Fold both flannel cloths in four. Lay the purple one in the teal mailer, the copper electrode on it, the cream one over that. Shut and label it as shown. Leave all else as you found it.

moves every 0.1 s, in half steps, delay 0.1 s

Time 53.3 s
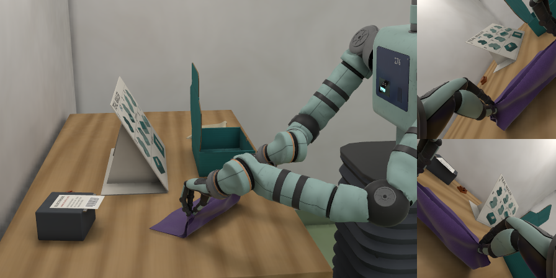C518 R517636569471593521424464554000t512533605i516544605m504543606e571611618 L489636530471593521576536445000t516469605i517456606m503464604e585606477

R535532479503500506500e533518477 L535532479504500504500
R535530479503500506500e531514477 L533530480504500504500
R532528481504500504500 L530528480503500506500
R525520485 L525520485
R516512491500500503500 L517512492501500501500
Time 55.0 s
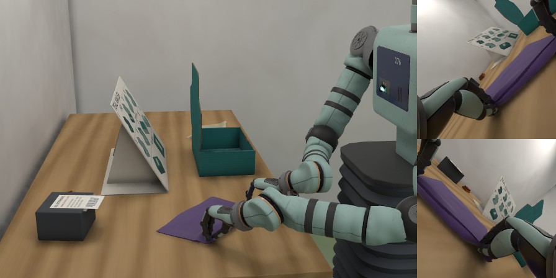C518 R528647561465590525427457553000t512534605i515546605m504545606e582616610 L500647522466591525574542447000t518468605i519455606m505462604e599611471

Rt500486500i501511500m500511500 Li499487499m499485500
Rt500494500i500504500m500505500 Li499495499
Lt499508500m500497500
Rt499496501i500499500 Lt499508500i500501500
Lt499508501
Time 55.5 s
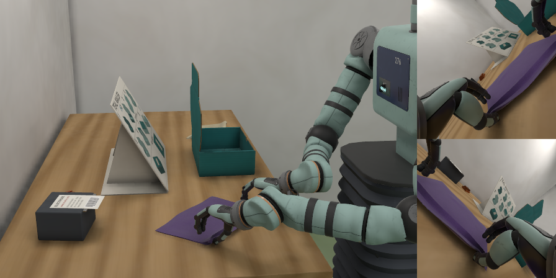C518 R528647562465590525427457553032t513518604i518563605m503563605e582616610 L500647522465590525574543447031t513481603i517437605m504437605e598611471

R501498501t499495501 Lt499508501
R501496501 L503498500t499509501
R503496500 L504496499t499509501
R509494497t500495500 L509494497
R513488493t500496500e499498496 L513490493
R517480489t500499500e500498492 L520482489
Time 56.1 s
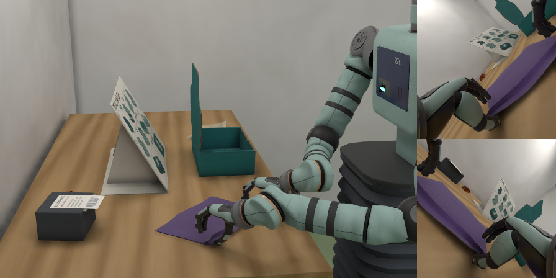C518 R529646561466591525427458553036t512514605i518562605m503563605e583617610 L501646522466591525574542447036t512487604i517438605m504437605e599611470

R517468489500498500500t500502500e507502490 L520470489t500499500
R510454496500496497500t500503500e503502497 L513454493500498500500t501495500
R493450507500488494500e484496515 L510450505497494494500
R465458519499470490500e452482551 L505456514493482490500t501496500
R447468528496456484500 L504466519492472486500
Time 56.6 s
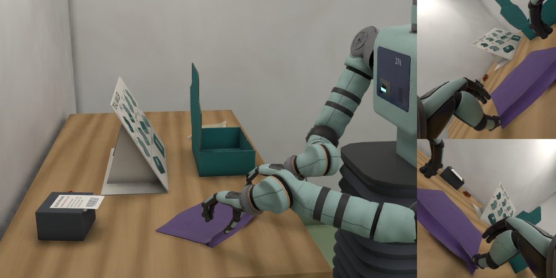C518 R530636559467592522421460547035t513515605i518562605m503563605e582617610 L505637520467592522577540450035t512486605i517438605m504437605e602611467

R439474532496448481500 L505472520491468484500
R437476532498446480500 L505474520489466483500
R437474532496446479500 L506474519489464483500
R438474528496444479500e432390597 L508476520491464484500
R444478522499444482500e452400580 L509478527493462484500
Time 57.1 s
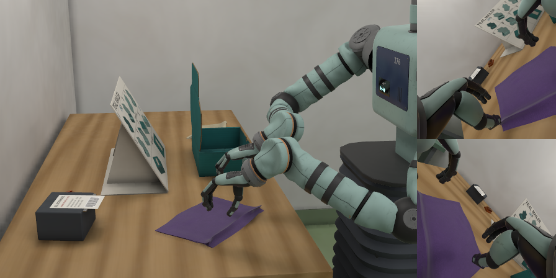C518 R512630567477597505403477502034t512516605i518562605m503563605e558598636 L506630524478597505594523475034t513484605i517438605m504437605e599616480

R450482517499444484500e471418563 L513482534498462486500
R457488510502442487500 L514490542500462489500e477504560
R462490503502440490500 L514492544500460492500e472494546
R463492502503440492500 L514494544500460492500e472492546
R462492503503442492500 L514492544503460492500e471490551
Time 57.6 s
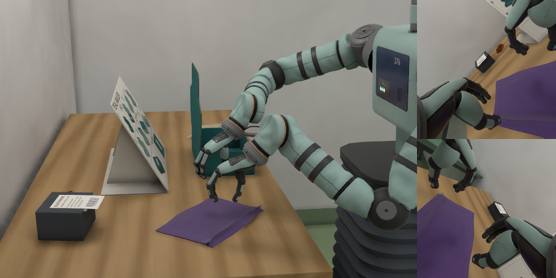C518 R500627570489599499415490449034t512516605i518562605m503563605e550576651 L509627534488599499599512513034t513484605i517438605m504437605e593618497

R460492501503442492500 L514492544503460492500e474488557
R460492501503442492500 L515492546503460492500e478486562
R460490501503444492500e486490464 L515492543503460492500e479484563
R465490500503448492500 L514492539503464492500e482484557
R476494498503458494500 L512494530502472493500e487486545
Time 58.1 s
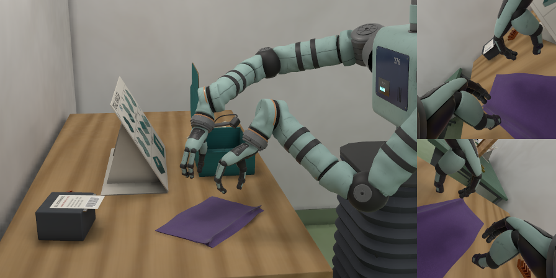C518 R489626570498600500454499411034t512516605i518562605m503563605e545566648 L513626546497600499587503549034t513484605i517438605m504437605e587615513

R486494497501472499500 L506494519502482496500e491488528
R496496498500488500500 L504496507e494494511
R503496497 Le496498501
L504496499500500500500
hold
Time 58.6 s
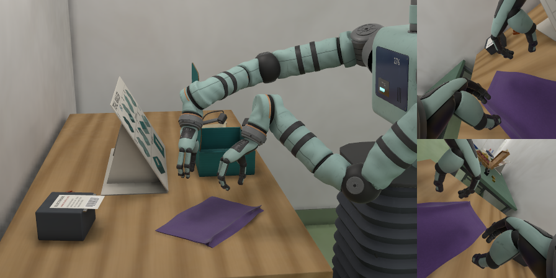C518 R486626570500600500470500405034t512516605i518562605m503563605e544568641 L514626550500600500581500559034t513484605i517438605m504437605e586613520

L501498499
hold
hold
R504496496
hold
hold
